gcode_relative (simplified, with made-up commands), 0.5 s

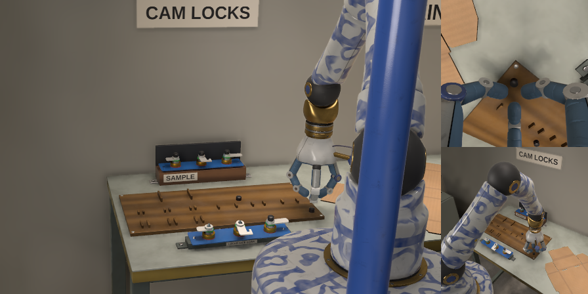R 431 -210 33, 0 0 -100, 17 99 0, 20, tips 0 -18 133, 15 9 133, -16 9 133. Base. Camera -553 733 621, 77 -54 -33, -56 -83 3

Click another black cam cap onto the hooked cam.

G91 G1 X0.3 Y-1.0 Z-4.2 A0.0 B0.0 C0.0 S20.1
